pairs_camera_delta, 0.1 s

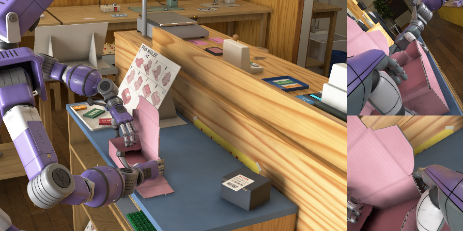R -112 171 1789, -31 -3 95, 95 -10 30, 96, tips -17 -16 112, 22 121 114, 5 115 124, -13 116 118. L -188 99 1920, 12 98 15, -53 -7 85, 63, tips 15 -8 125, 21 -86 125, 4 -86 125, -13 -86 122. Base. Camera 1670, 3 -93 -37

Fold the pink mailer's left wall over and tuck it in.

R: position x=+0 y=+0 z=+0 thumb thumb_x=+0 thumb_y=+11 thumb_z=+3 index index_x=+0 index_y=-2 index_z=+2 middle middle_x=+0 middle_y=-5 middle_z=+2 ring ring_x=+0 ring_y=-8 ring_z=+3 | L: position x=+0 y=+7 z=+1 rotation rx=+6.0 ry=-1.0 rz=+3.8 grip=-8 thumb thumb_x=+0 thumb_y=-2 thumb_z=+0 index index_x=+0 index_y=+4 index_z=+0 middle middle_x=+0 middle_y=+5 middle_z=+0 ring ring_x=+0 ring_y=+4 ring_z=+0 | base forward=+0 left=+0 turn_left=+0.0
